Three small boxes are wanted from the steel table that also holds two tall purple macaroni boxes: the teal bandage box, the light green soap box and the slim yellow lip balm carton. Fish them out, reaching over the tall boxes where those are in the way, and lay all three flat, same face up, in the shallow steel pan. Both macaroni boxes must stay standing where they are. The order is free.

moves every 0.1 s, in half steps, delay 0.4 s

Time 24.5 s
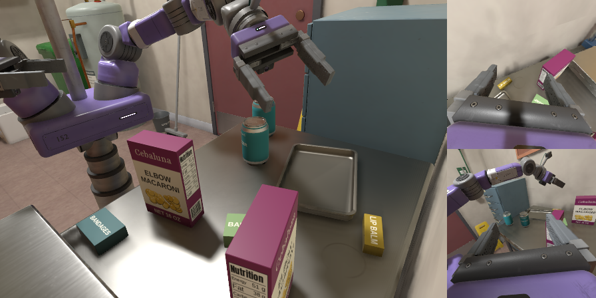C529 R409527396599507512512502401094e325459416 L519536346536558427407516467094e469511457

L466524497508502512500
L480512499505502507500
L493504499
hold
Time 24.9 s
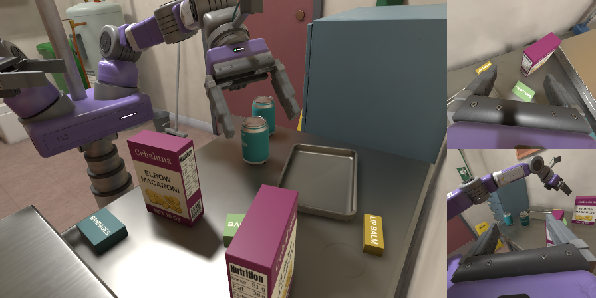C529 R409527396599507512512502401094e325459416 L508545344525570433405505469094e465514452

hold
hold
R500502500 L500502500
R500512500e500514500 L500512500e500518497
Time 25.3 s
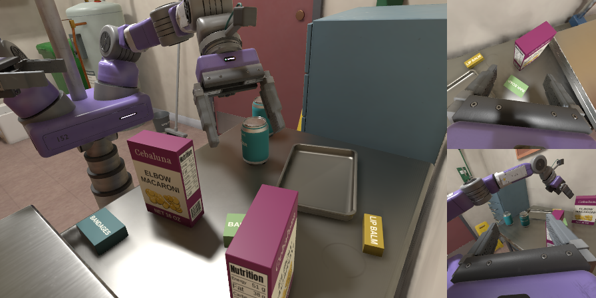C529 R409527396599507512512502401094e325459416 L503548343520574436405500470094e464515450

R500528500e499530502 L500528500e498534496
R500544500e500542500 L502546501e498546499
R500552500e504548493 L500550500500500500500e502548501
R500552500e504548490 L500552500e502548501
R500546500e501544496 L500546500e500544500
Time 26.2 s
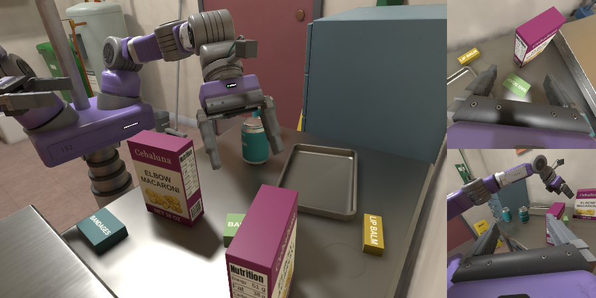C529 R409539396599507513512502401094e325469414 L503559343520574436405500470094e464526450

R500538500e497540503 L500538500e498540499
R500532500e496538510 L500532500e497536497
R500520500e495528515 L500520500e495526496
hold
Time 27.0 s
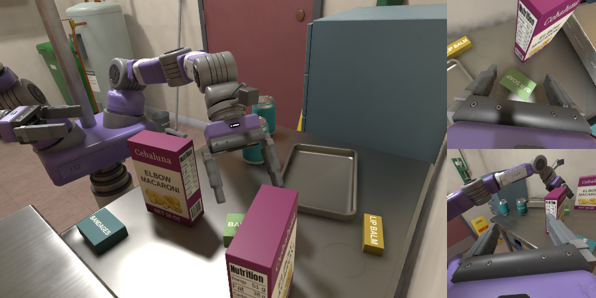C529 R409555396599507512512502401094e324487416 L503576343520574436405500470094e464543449

L500512500500500500481
L500530497
L501550496
L501560496
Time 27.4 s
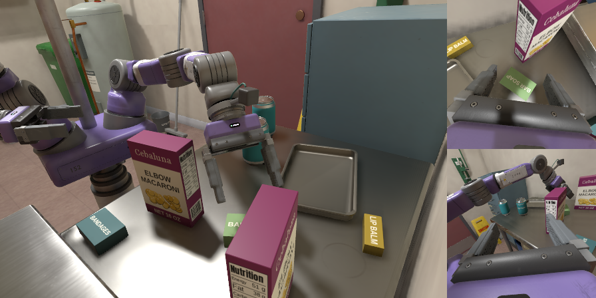C529 R409555396599507512512502401094e325486416 L503575343520574436405500470094e464543449

L501560496
L501548498
L500532500
L500520500
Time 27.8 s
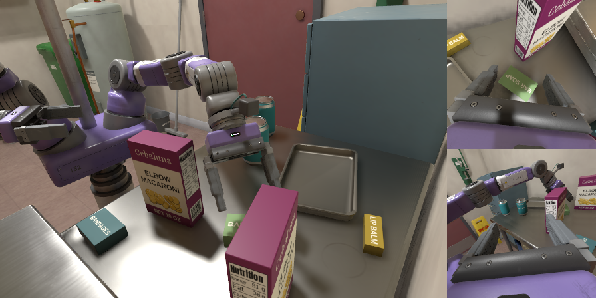C529 R409555396599507512512502401094e325486416 L503581343520574436405500470085e464546450

L500510500
L500504500
hold
hold
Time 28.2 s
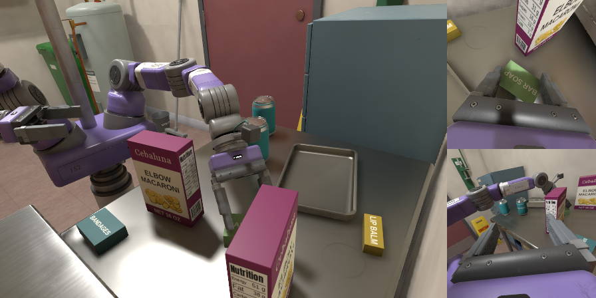C529 R409555396599507512512502401094e325486416 L503592342520574436405500470075e466551450

L500504500
L500506500
L499508504500502500500
L498508509502508501500
R501500498 L497508519502516501500
L495508527502524501500
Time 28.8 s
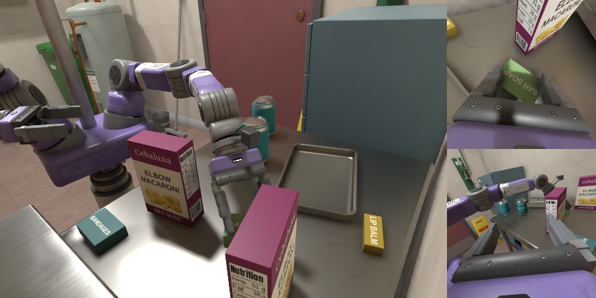C529 R409555396599507512512502401094e325486416 L503592342520574436405500470075e466551450

L494508532502532501500
L493508536503536500500
L491508537503536500500
L492510540502538501500
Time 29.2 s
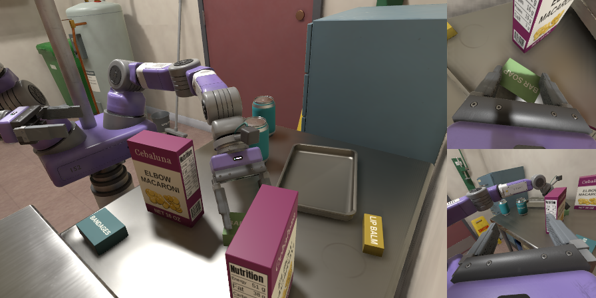C529 R409555396599507512512502401094e325486416 L502592345513574434402500481075e470552455

L490510539502538501500
L491510537503538500500
L491510537503538500500
L491510537503536500500
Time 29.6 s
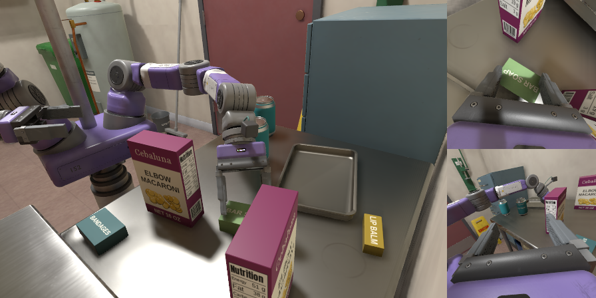C529 R409555396599507513512502401094e325486416 L500593352496574433400500506075e475555461

L494508532503530500500
L496508526503524500500
L497508519503516500500
hold
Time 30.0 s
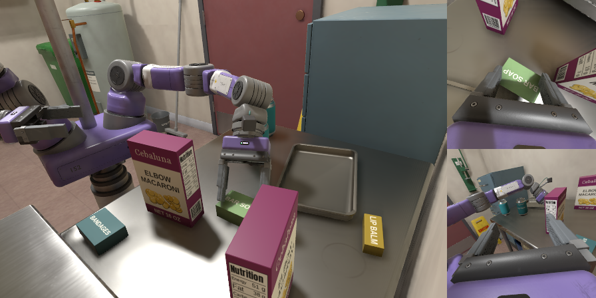C529 R409555396599507512512502401094e325486416 L498593359478574436405500532075e476557463

hold
hold
L500490503
L502472501501498498500
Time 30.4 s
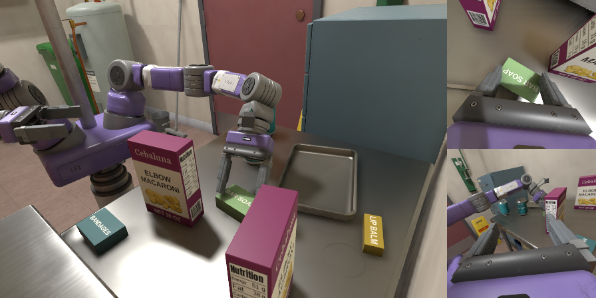C529 R409555396599507512512502401094e325486416 L498593363471574439410500543075e475557462

L500468497500488500500
L500482497500478500500
L503496497500468500500
L504496498500464500500
L501496498500464500500
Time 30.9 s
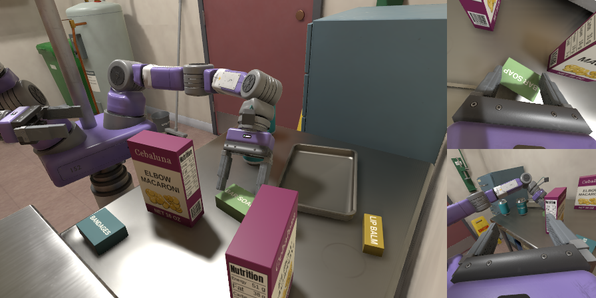C529 R409555395599507512512502401094e325486416 L498589363472574439409500541075e476554463

L503496497498464499500
L503496497498464499500
L501496498500464500500
L501496498499464502500
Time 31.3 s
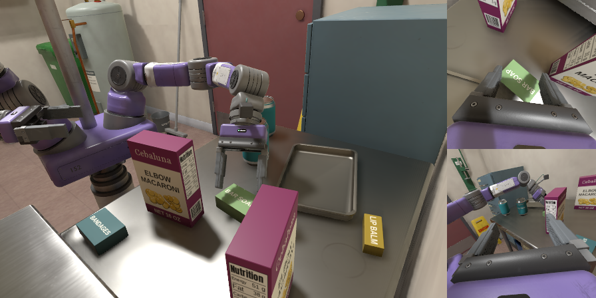C529 R409555396599507512512502401094e325486416 L498588363485574435403500522075e480553470

L503496500499464502500
L503498500500462500500
L503496500500462500500
L502496501500464500500
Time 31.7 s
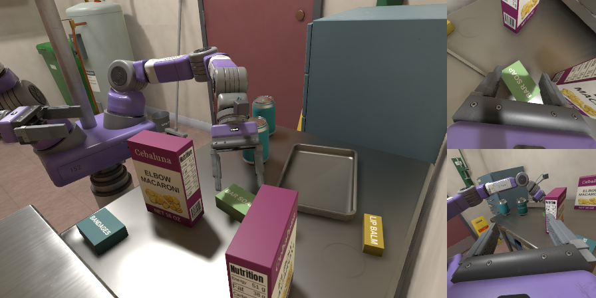C529 R409555396599507513512502401094e325486416 L499587362503574433400501496075e481547475

L503498503500464500500
L502498501500466500500
L503498500500470500500
L500500500500478500500
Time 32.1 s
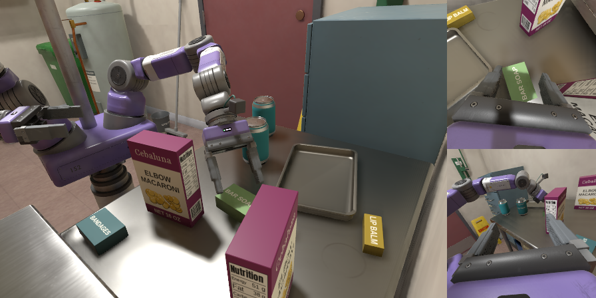C529 R409555395599507512512502401094e325486416 L499586362523574436406501466075e478538474

L502500501500484500500
hold
hold
hold
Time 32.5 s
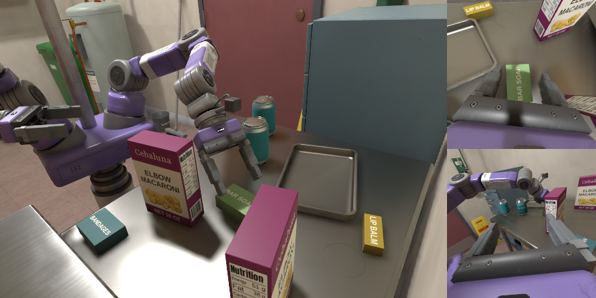C529 R409555396599507512512502401094e325486416 L500586362536573443415501448075e476534471

L500518500499500502497e506514500
L500534500499498502500e507522501
L500544500
L502540501
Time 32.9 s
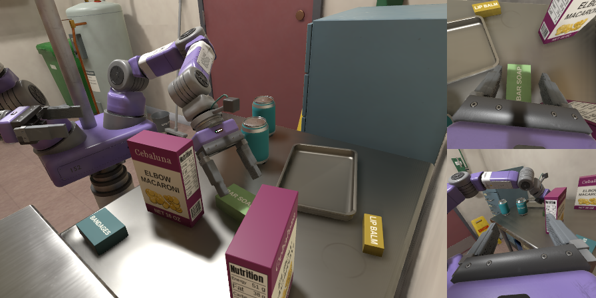C529 R409555396599507512512502401094e325486416 L500585362540573445419501442075e475534469

L500534503
L500524500
L500512500
L500504500
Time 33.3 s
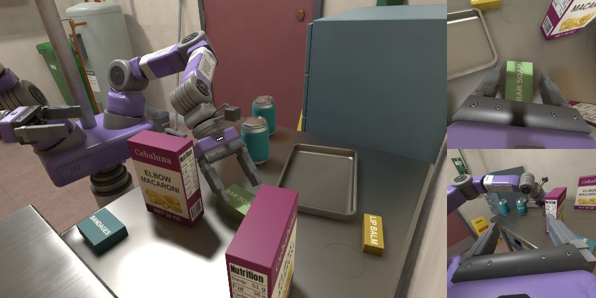C529 R409555395599507512512502401094e325486416 L500592362540573445419500441072e476538469

L500502500500500500497
L500500500500500500497
hold
hold
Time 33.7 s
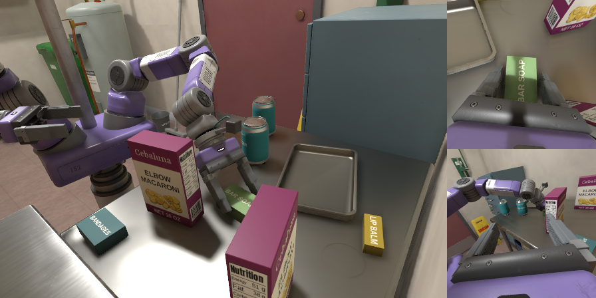C529 R409555395599507512512502401094e325486416 L500597363540573445419500441072e476540469

hold
hold
hold
L500500500500500500497
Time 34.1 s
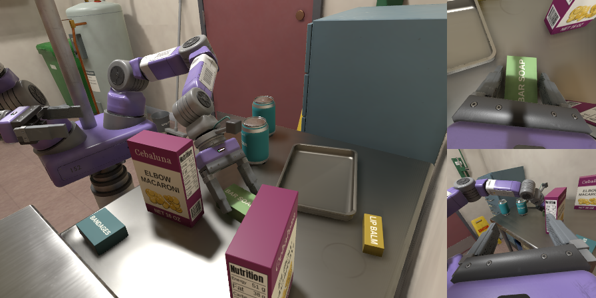C529 R409555396599507512512502401094e325486416 L500597363540573445419500441069e477540469

hold
L500500500500500500497
hold
L500500500500500500497
hold
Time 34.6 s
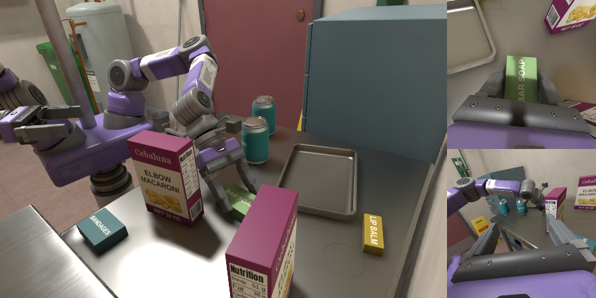C529 R409555396599507512512502401094e325486416 L500597363540573445419500441066e477540469

L500500500500500500497
hold
hold
hold
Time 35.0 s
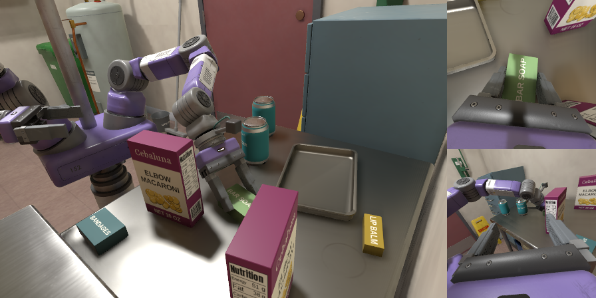C529 R409555396599507512512502401094e325486416 L500597363540573445419500441060e477539469

hold
L500502500500500500497
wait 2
L498482499497500500500
L503460500496500502500
L518440507493498502500
L538438517492492503500
L567456529496480502500
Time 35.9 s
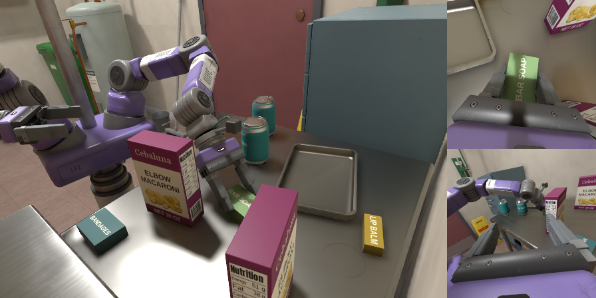C529 R409555395599507512512502401094e325486416 L500596363540573445419499441058e477539469

L592480537500470500500
L605494535503466500500
L607500532503466500500
L607502532504468498500
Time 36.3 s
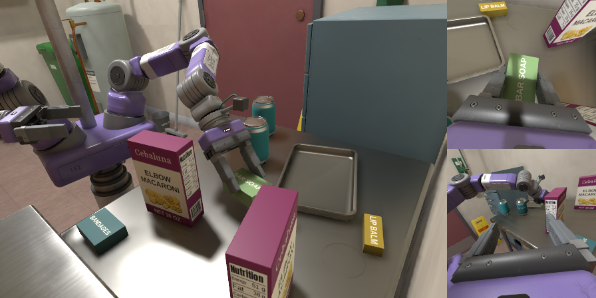C529 R409555396599507512512502401094e325486416 L508585366542572445424495435058e477534473

L604504532504468498500
L594506529504470498500
L580508524504474498500
L558514519503482500500
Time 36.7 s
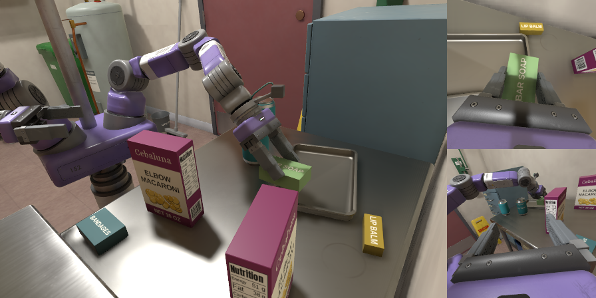C529 R409555396599507512512502401094e325486416 L528584372553572456439497421058e476536471

L535518512501490498500
L517512504
hold
hold
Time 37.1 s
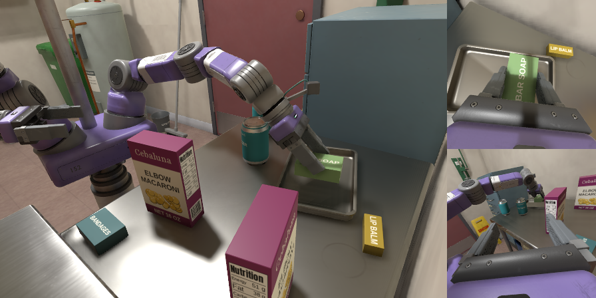C529 R409555395599507512512502401094e325486416 L548586378561574471458499409058e472545459

hold
L497522500500498500500
L493542502
L494542500499498502500
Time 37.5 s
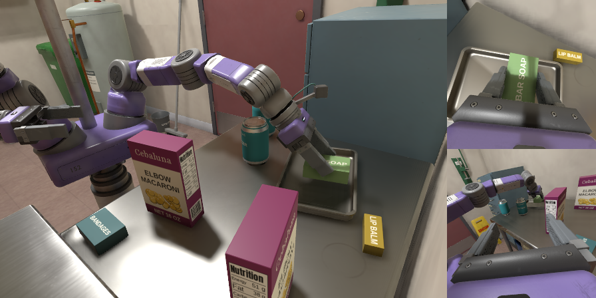C529 R409555395599507512512502401094e325486416 L550588379562573472459500409058e471547457

L500524500
hold
L500504500
L500500500
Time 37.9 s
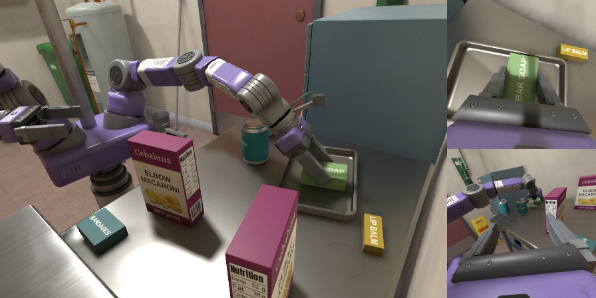C529 R409555395599507512512502401094e325486416 L549593379562573473460500408058e472548458

hold
L500500500500500500510
hold
hold
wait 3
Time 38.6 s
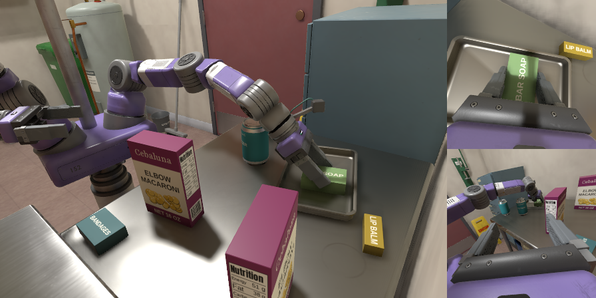C529 R409555396599507512512502401094e325486416 L549596379562573473460499408058e472549458

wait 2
R486494488500502500500 L500480500
R471486472499506502500 L500460500500504500500
R454478458499510504500 L500458506502514501500
R447474449499512504500 L502474513503524503500
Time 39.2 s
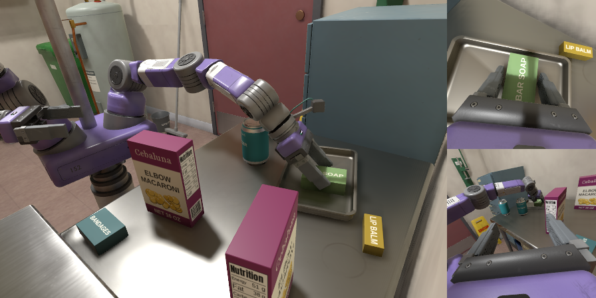C529 R409555396599507512512502401094e325486416 L549596379562573473460499408068e472549458

R439470439499514504500 L503486515503532503500
R434466432499516504500 L501490514504538501500
R428464430500518506500 L500492516504540501500
R428464430500516506500 L500494518504540501500
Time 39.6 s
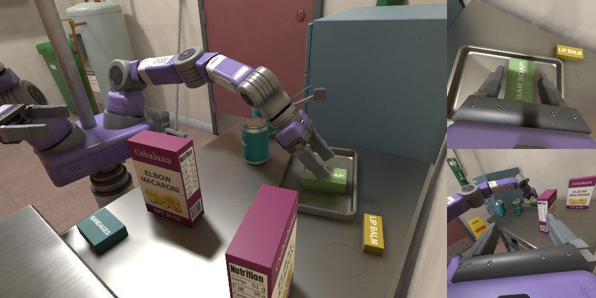C529 R400551387599509506506501400094e321485422 L549588380559574468452500412068e474546462

R428464430499516504500 L500496518504540501500
R431466430499516504500 L497496519504538501500
R437470438499514504500 L496498520504538501500
R445474447499514504500 L494500522506540500500
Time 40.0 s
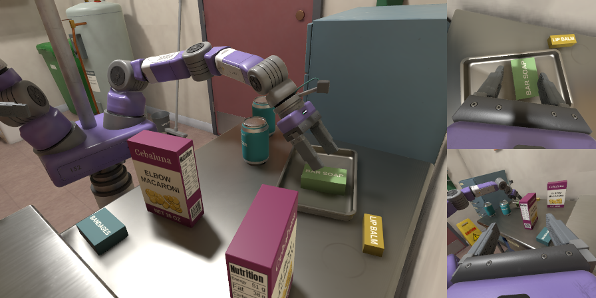C529 R387544375599513495495501400094e318484428 L550587383549576457432502427068e478544469

R459480459500510503500 L492502522504540498500
R471484469500508503500 L490502523504540498500
R485492484 L488504524504540498500
L485504524504538498500
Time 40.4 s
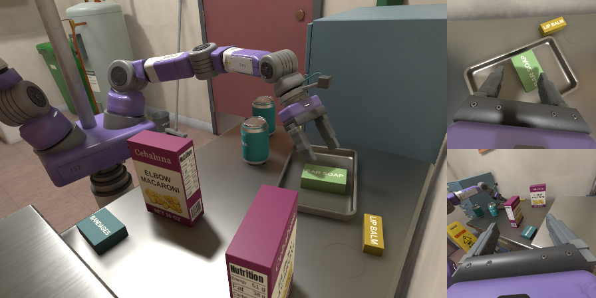C529 R373537361598516485485500401094e317484430 L549586387534578447414503449068e481546476

L483506525504538498500
L481506526503540497500
L479508524503540497500
L479508527504538495500
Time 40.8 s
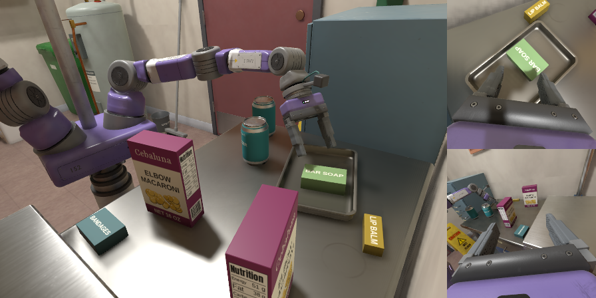C529 R368535356596518480480500402094e317484430 L546587393517579441402506479068e483549480

L476508527504538495500
L476508527501538496500
L479508524501536496500
L482506521501532496500
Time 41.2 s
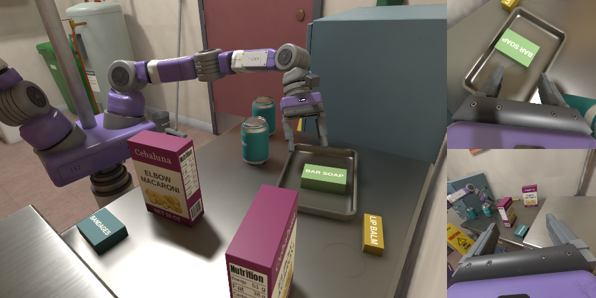C529 R368535356596518480480500402094e317484430 L542588398502580440401509508068e484550481

L486506517501524498500
L490504512501516498500
hold
L499500502
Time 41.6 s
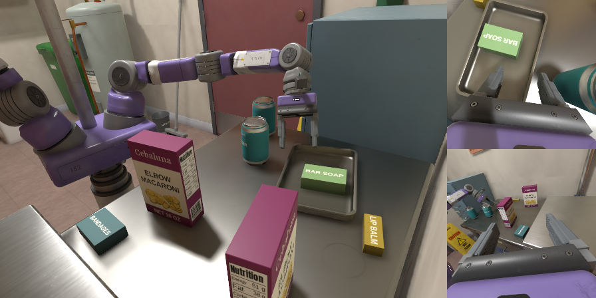C529 R368535356596518480480500402094e317484430 L538590403491581442406511531068e484551482

hold
hold
L497510500502500501460
L495520503500500503460
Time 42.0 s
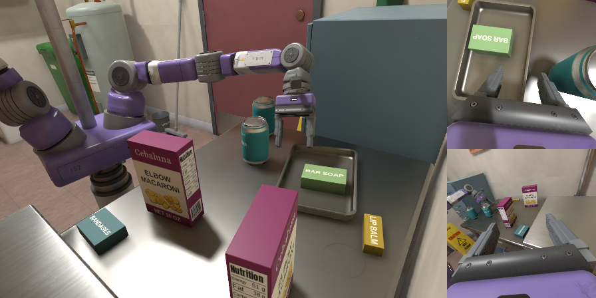C529 R368535356596518480480500402094e317484430 L536590405486581444409512540068e484552482

L493528505502500504460
L493530505502500504500
L496526502502500504500
L497518500502500504465
L498508499
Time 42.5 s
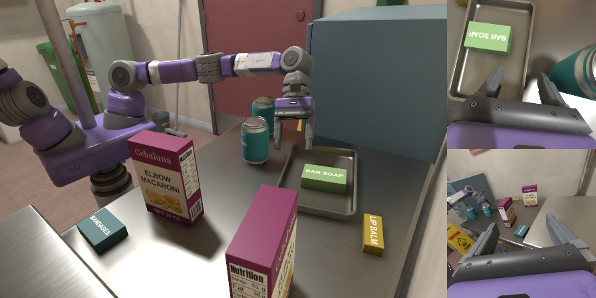C529 R368535356596518480480500402094e317484430 L535594406484582444409510540068e485554483

hold
hold
hold
L500500500
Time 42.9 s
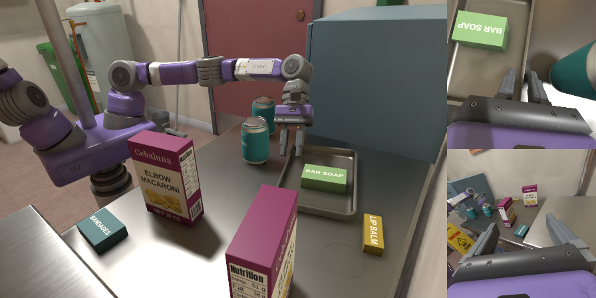C529 R368535356596518480480500402094e317484430 L535598406482582445409507541026e484556482

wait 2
L500500500500498500480
hold
L500500500500500500500
L500500500
hold
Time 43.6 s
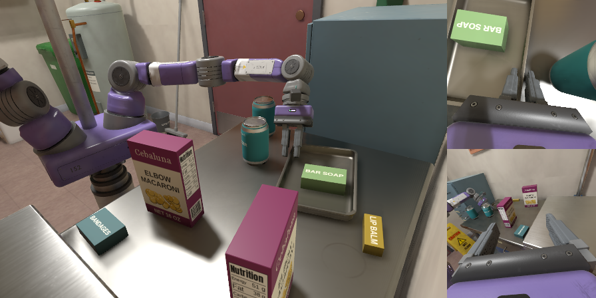C529 R368535356596518480480500402094e317484430 L535598406482582445409508540019e484556482

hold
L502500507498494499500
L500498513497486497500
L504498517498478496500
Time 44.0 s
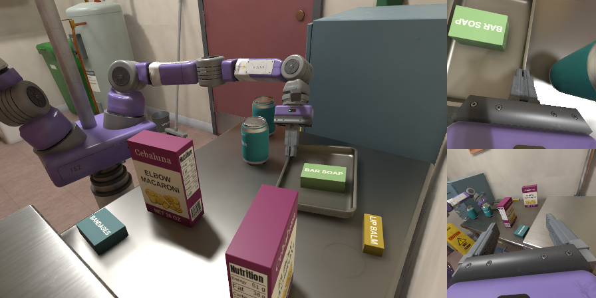C529 R368535356596518480480500402094e317484430 L535598406482582445409507540002e484556482

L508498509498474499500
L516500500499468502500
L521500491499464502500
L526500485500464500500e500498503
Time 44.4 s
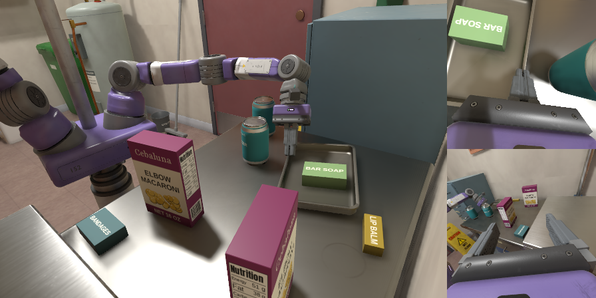C529 R368535356596518480480500402094e317484430 L535598408487582444406508533003e486556489

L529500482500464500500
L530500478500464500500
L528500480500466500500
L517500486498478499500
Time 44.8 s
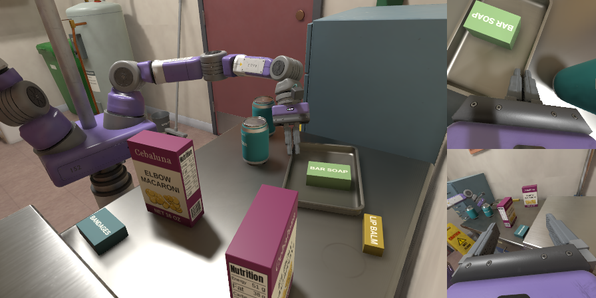C529 R368535356596518480480500402094e317484430 L539598407502581442401508507010e487555497

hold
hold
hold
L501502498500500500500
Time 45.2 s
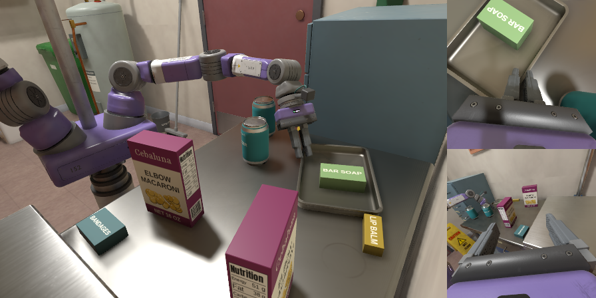C529 R368535356596518480480500402094e317484430 L544598403515581444401508486014e487553494

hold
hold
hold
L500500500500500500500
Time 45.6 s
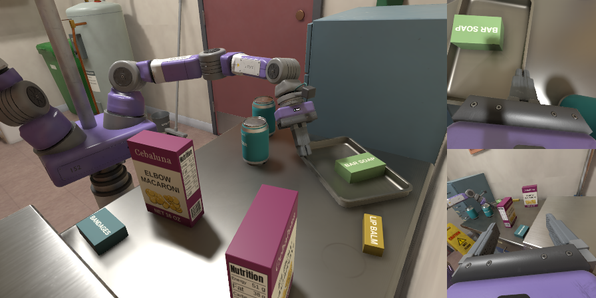C529 R368535356596518480480500402094e317484430 L544596403516581443402508484002e487553494

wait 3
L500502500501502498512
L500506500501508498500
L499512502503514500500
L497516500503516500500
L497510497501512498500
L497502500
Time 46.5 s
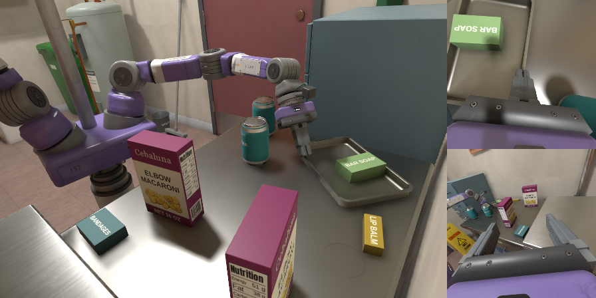C529 R368535356596518480480500402094e317484430 L544596403515581443401508485002e487553494

L497500500500502500500
hold
hold
L500500500500500500486
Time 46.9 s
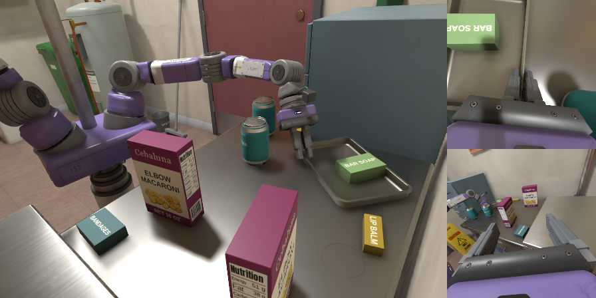C529 R368535356596518480480500402094e317484430 L543598403510581443401508494014e487555492

hold
hold
hold
hold
hold
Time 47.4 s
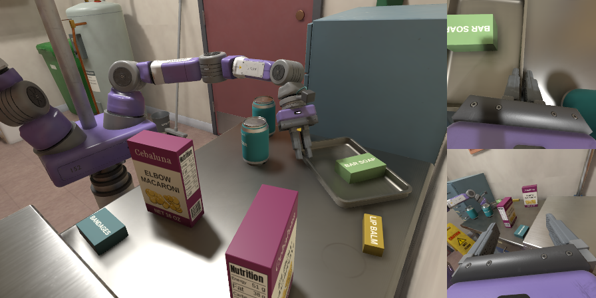C529 R368535356596518480480500402094e317484430 L543598403510581443400508494014e487555492

hold
hold
L503496500
L503492500
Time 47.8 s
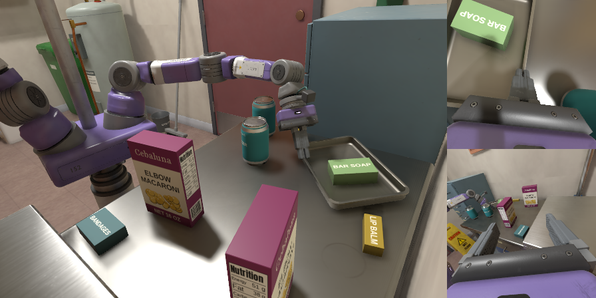C529 R368535356596518480480500402094e317484430 L543598403509581443400507494002e486555491

L504492495500494497500
L507492492500488497500
L512494489497482497500
L519496487497478497500
L519494484497474497500
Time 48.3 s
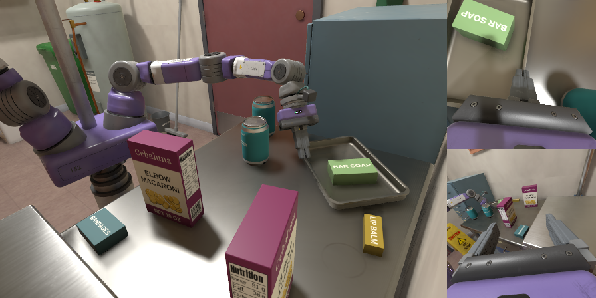C529 R368535356596518480480500402094e317484430 L544598403510582444401507493002e486554491

L519494482498468496500
L516494482498466496500
L514496481497464497500
L511496475498464499500
